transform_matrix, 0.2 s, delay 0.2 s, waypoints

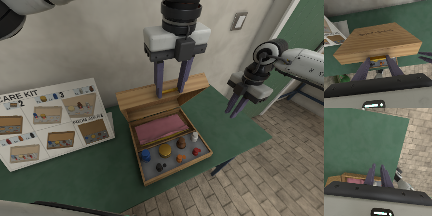R 531 -239 149, 0 0 -100, -86 -51 0, 20. L 435 29 316, 11 6 -99, 50 -86 0, 59. Base. Head 8 46. Camera 149 11 535, 69 10 -72, 14 -99 0
right matrix: 0.508 -0.861 0.000 0.531 -0.861 -0.508 0.004 -0.239 -0.003 -0.001 -1.000 0.149; gripper: 0.020
left matrix: 0.856 0.505 0.112 0.435 0.501 -0.863 0.063 0.029 0.129 0.002 -0.992 0.316; gripper: 0.059
base: 0.000 0.000 0.000
head: 0.145 0.804

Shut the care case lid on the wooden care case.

right matrix: 0.508 -0.861 0.000 0.532 -0.861 -0.508 0.003 -0.239 -0.003 -0.001 -1.000 0.149
left matrix: 0.858 0.504 0.097 0.366 0.501 -0.864 0.056 -0.012 0.112 0.000 -0.994 0.246; gripper: 0.054
head: 0.144 0.804
